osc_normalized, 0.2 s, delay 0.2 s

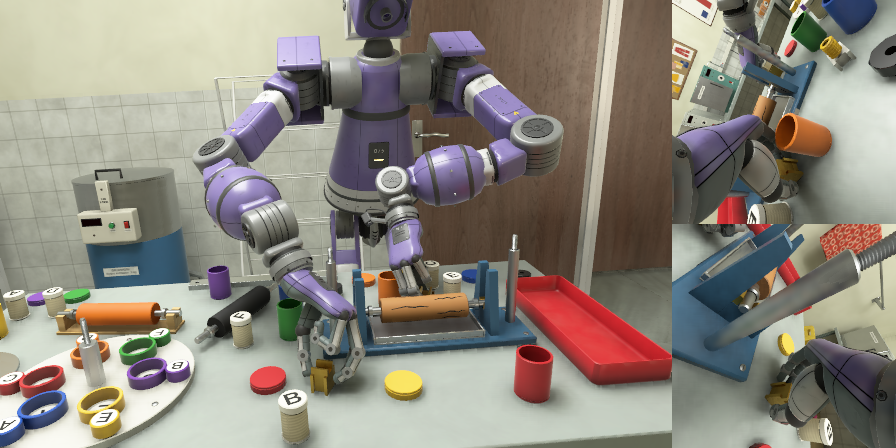R 646 -171 824, 41 -17 -90, 37 93 -1, 33, tips 15 23 124, 24 71 125, 6 71 125, -10 42 58. L 432 18 824, 16 41 -90, -93 38 1, 33, tips 15 -23 125, 24 -70 126, 7 -70 126, -10 -42 58. Base. Camera 1190 -167 1190, -96 4 -28, 6 100 -5

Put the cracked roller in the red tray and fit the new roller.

[0.000, 0.000, 0.000, 0.000, 0.000, 0.000, -0.12, 0.000, 0.000, 0.000, -0.006, 0.005, 0.000, 0.000, 0.007, 0.000, 0.000, 0.003, 0.006, 0.000, 0.000, 0.000, 0.000, 0.000, 0.000, -0.11, 0.000, 0.000, 0.000, 0.000, 0.000, 0.000, 0.000, 0.000, 0.000, 0.000, 0.005, 0.017, 0.000, 0.000, 0.000]
